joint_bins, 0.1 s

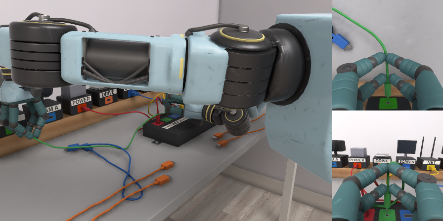R joints 95 -6 -130 96 -18 -78 -138, 521 161 117, 85 51 11, 51 -86 4, 0, tips 19 -5 130, 19 8 130, -19 9 129, -19 -8 129. L joints 102 70 -105 63 97 -93 -68, 473 545 74, -7 -4 -100, -49 87 0, 0, tips 18 4 129, 19 -10 131, -19 -8 129, -19 9 129. Torso joints 577. Base. Camera -300 488 369, 88 -34 -32, -36 -93 0

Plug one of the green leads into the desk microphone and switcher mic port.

124 129 130 125 124 129 125 0 128 128 128 128 128 128 128 128 128 128 128 128 127 125 128 123 129 129 126 0 128 128 128 128 128 128 128 128 128 128 128 128 128 128 128 128
